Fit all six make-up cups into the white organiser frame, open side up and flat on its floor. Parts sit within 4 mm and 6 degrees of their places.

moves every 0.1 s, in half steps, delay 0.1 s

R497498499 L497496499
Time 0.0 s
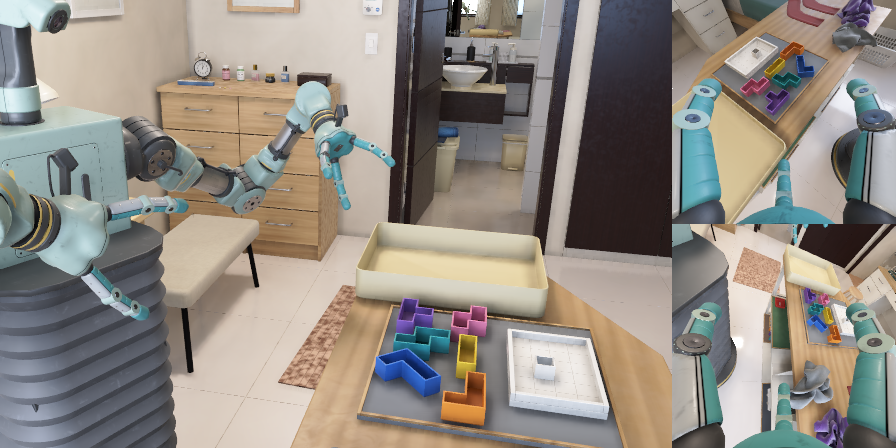C520 R436580448543549576585507447142t500418647i571541647m429541647e364601388 L512594581539556427432465436142t500582647i571459647m429459647e446616631

B501500502
B502501507
L497498499 B505502516
B507504524
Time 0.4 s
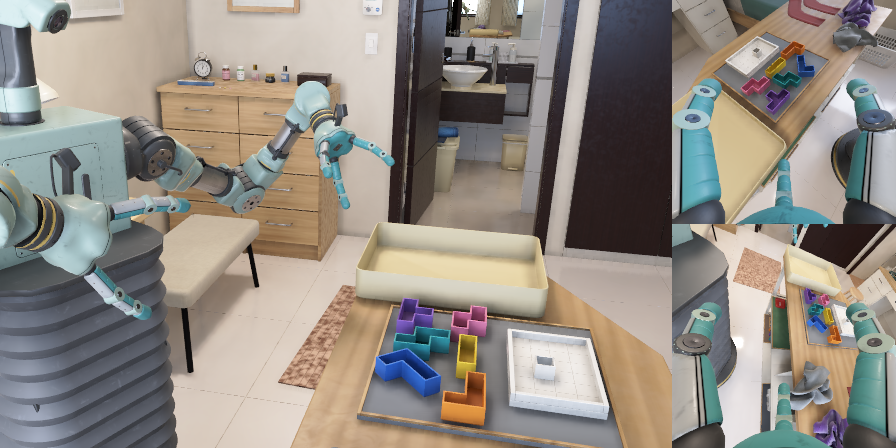C520 R438580449542549577586507449142t500418647i571541647m429541647e367601388 L511594584541556428433465435142t500582647i571459647m429459647e445616632

B510505533
B512506540
B514507548
B516509555
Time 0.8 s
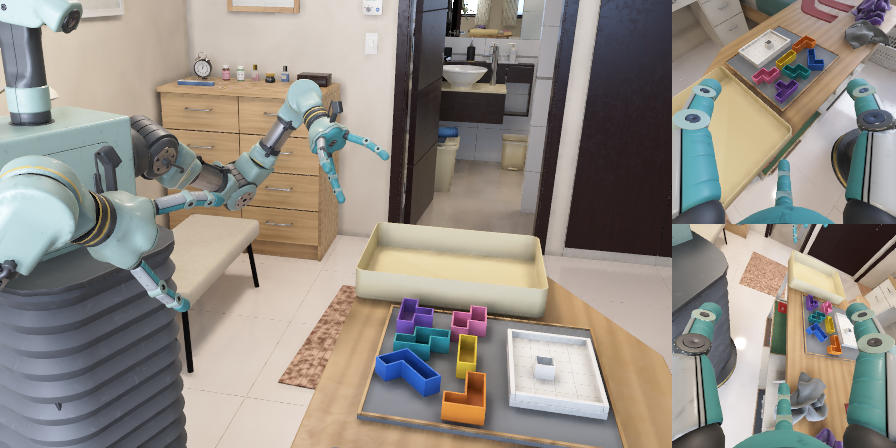C520 R449580454535549580590507457142t500418647i571541647m429541647e380601388 L510594595547556432439465429142t500582647i571459647m429459647e440616637

B518510562
B520511568
B521512573
B522513578
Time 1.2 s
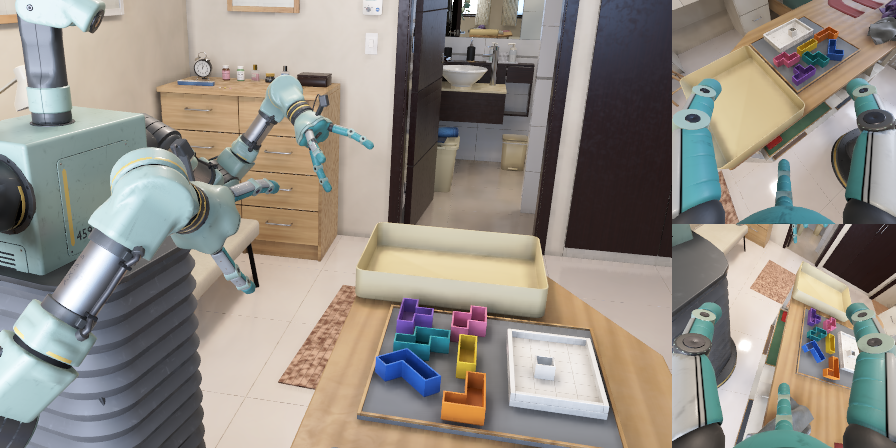C520 R467580468520549585596507473142t500418647i571541647m429541647e410601391 L503594618558556441452465420142t500582647i571459647m429459647e428616646

B523514582
B524514585
B525515588
B526515590
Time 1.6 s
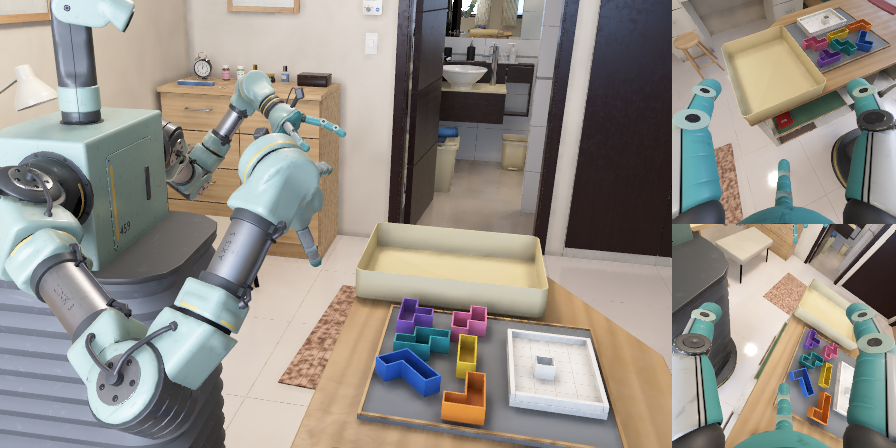C520 R490580495498549587600507498142t500418647i571541647m429541647e458601407 L486594648571556458474465410142t500582647i571459647m429459647e404616657

B527515592
B526515592
B526515592
B526515591
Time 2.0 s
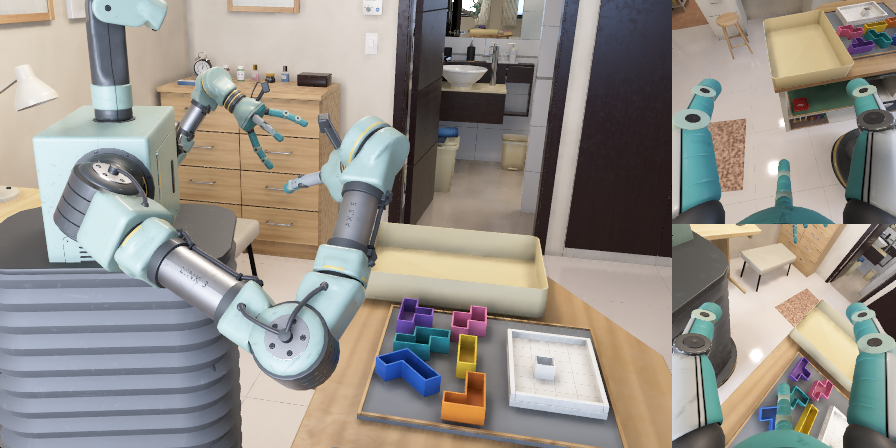C520 R505580525476549584597508523142t500418647i571541647m429541647e496601432 L463594673579556477498465406142t500582647i571459647m429459647e381616661

B526515589
B524515586
B523514582
B522513579
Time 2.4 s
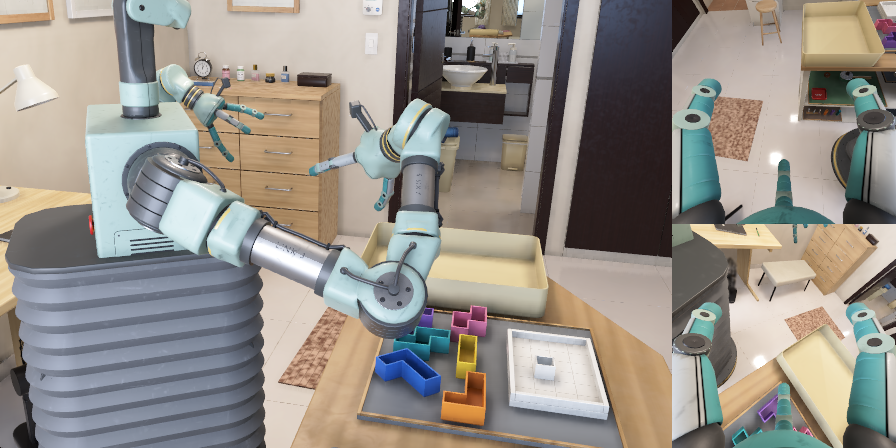C520 R511580557457549576589508546142t500418647i571541647m429541647e525601465 L435594691583556496520465409142t500582647i571459647m429459647e359616659

B522512574
B520511569
B518509562
B516508556
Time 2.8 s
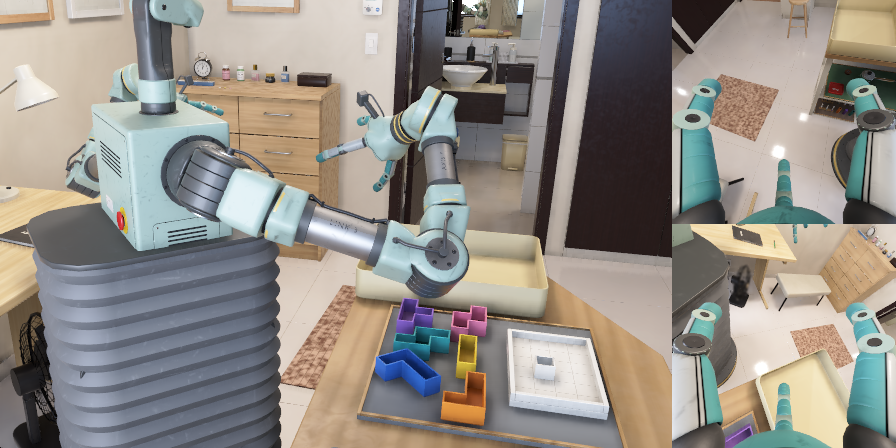C520 R511580583443549566578508562142t500418647i571541647m429541647e543601495 L411594699582556512537465414142t500582647i571459647m429459647e341616654

B514507548
B512507541
B510506533
B508504526
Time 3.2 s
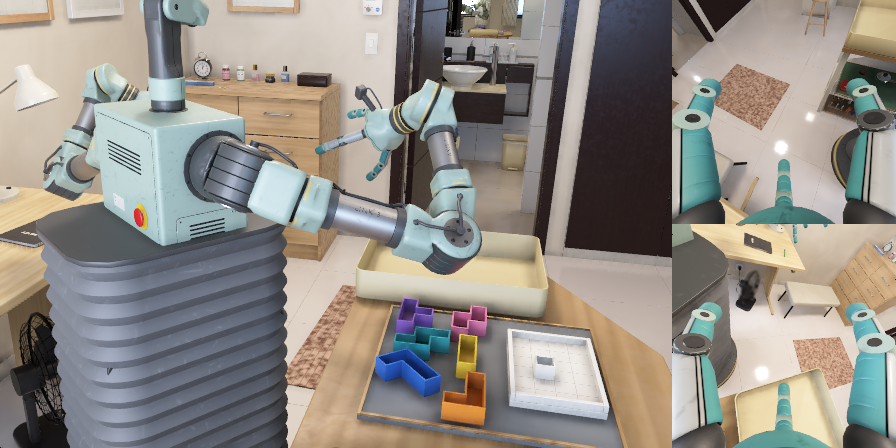C520 R509580597436549559571507570142t500418647i571541647m429541647e549601511 L396594702580556521546465419142t500582647i571459647m429459647e333616650

B505502517
B502501509
hold
hold
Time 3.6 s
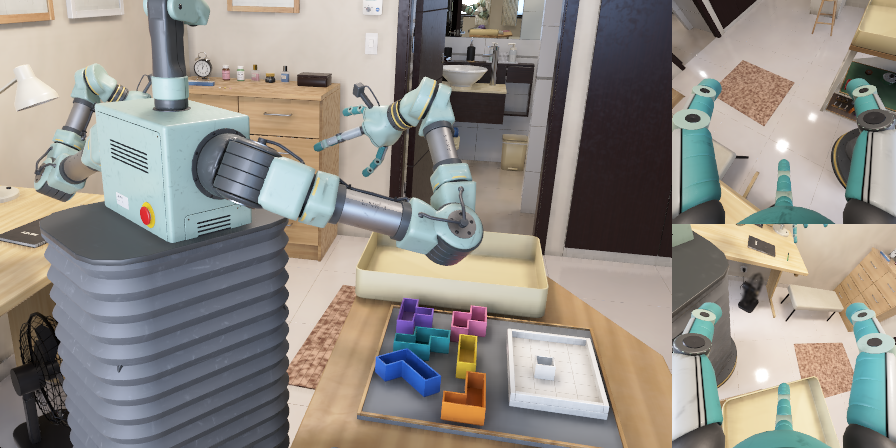C520 R507580603434549556568507573142t500418647i571541647m429541647e552601521 L390594703579556525550465421142t500582647i571459647m429459647e329616647

hold
hold
R502500492497500499500t500502500i499499500m501499500
R507504481494502499500t500510500i492495500m508495500
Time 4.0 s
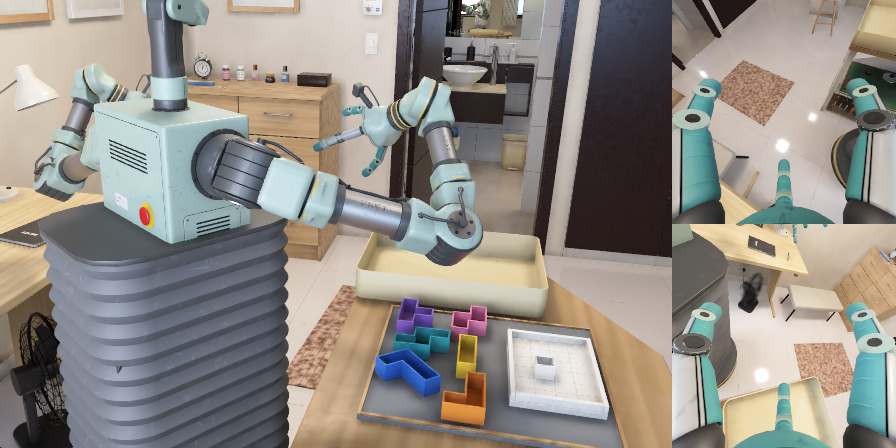C520 R507580603434549556568508573142t500419647i570541647m430541647e552601521 L390594703579556525550465421142t500582647i571459647m429459647e329616647

R514510462489504498500t500512500i490494500m510494500
R519516445484506498500t500510500i491495500m509495500
R527522428479510497500t500507499i491495499m509495499
R531528413475512495500t500506500i491495500m509495500
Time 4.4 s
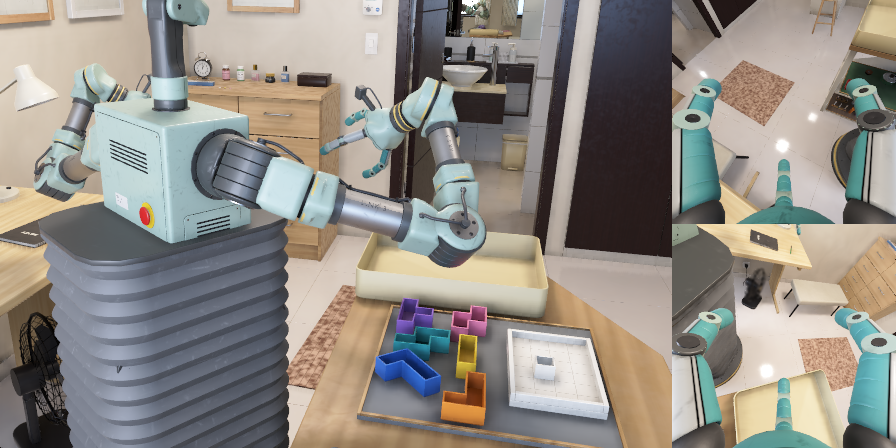C520 R509582597435553555570511571122t500431647i560534647m440534647e552600517 L390594703579556525550465421142t500582647i571459647m429459647e329616647

R536530405471514493500t500505500i491495500m509495500
R538532401471514493500t500506500i490494500m510494500
R538532401470514494500t500507500i490494500m510494500
R538534401470514494500t500508500i490494500m510494500
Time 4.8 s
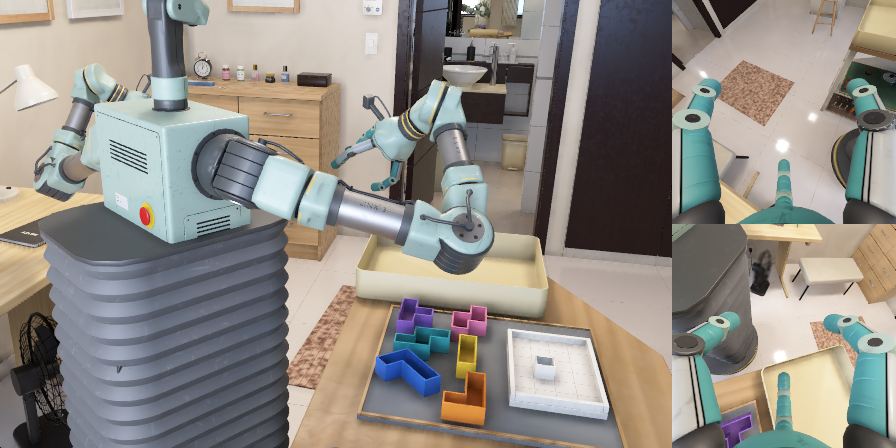C520 R516588581442564550576520562095t500440647i546527647m454527647e552595498 L390594703579556525550465421142t500582647i571459647m429459647e329616647

R536534402471516493500t500508500i490494500m510494500
R536534402471516493500t500508500i490494500m510494500
R536534402472516490500t500508500i489494500m511494500
R538534401470516491500t500509500i489494500m511494500
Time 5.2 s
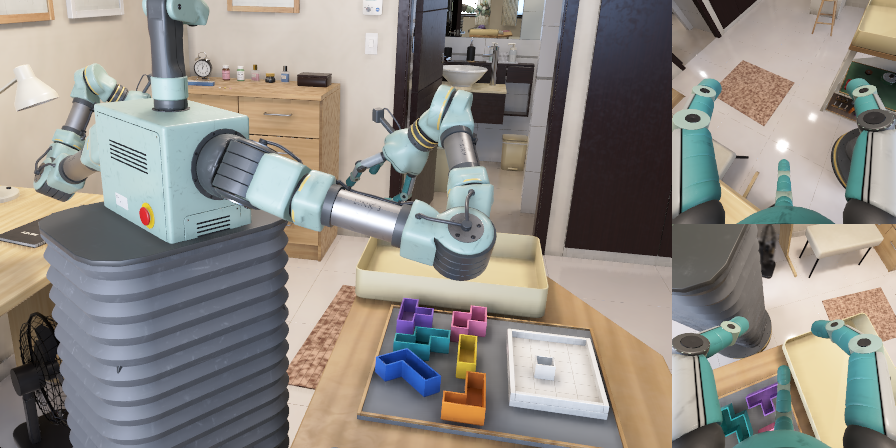C520 R522594566449574544582526552070t500450647i535520647m465520647e548590482 L390594703579556525550465421142t500582647i571459647m429459647e329616647

R538534401472518490500t500512500i489494500m511494500
R536532402473518491500t500512500i489494500m511494500
R536532402475520490500t500512500i489494500m511494500
R536534402473520489500t500512500i489494500m511494500
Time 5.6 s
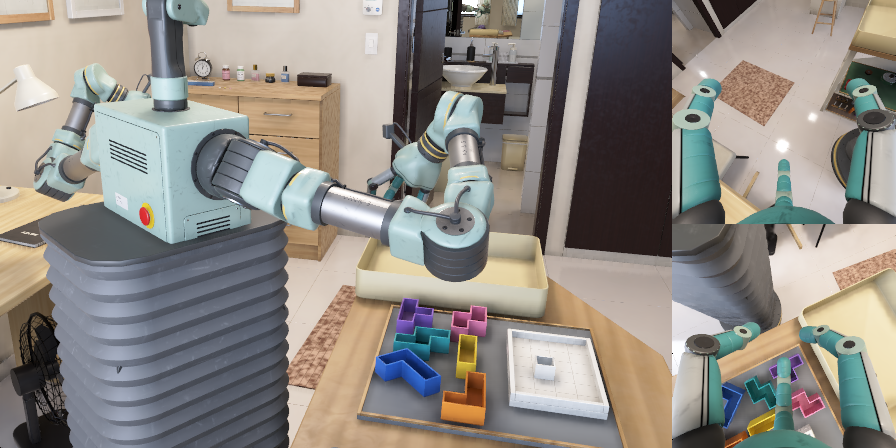C520 R528600550457582537588529539041t500464647i522513647m478513647e541582467 L390594703579556525550465421142t500582647i571459647m429459647e329616647

R536534402473520489500t500513500i495497500m505497500
R536534402475520488500t500513500i495497500m505497500
R536534402475520488500t500507500i498499499m502499499
R536534402477520486500t500507497i488493494m512493494
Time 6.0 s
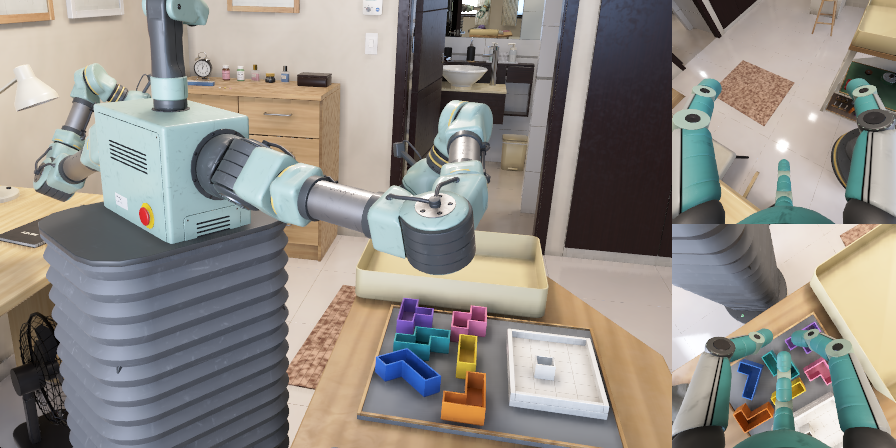C520 R534606535466589530593527525021t500479647i515509647m485509647e532573454 L390594703579556525550465421142t500582647i571459647m429459647e329616647

R536534402477522486500t500504500i499499500m501499500
R536534402477522486500t500507497i492495496m508495496
R536534402477522486500t500514493i485491490m515491490
R535536403479522485500t500500501i504502502m496502502
